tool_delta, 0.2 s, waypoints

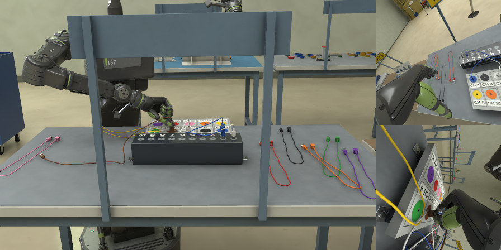R -74 451 1413, 70 63 -34, 44 -1 90, 0, tips 13 37 123, 16 54 126, 6 43 65, -10 41 58, -21 40 53. L 189 185 1512, 0 100 0, -38 0 92, 96, tips 15 12 123, 21 -106 124, 4 -106 125, -13 -107 122, -28 -104 102. Base. Camera 530, -1 31 95, 100 2 0

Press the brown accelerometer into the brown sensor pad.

R513497509501503499501t505521492i504476489m500500498r499501499l500501499 L500499500 B500500500
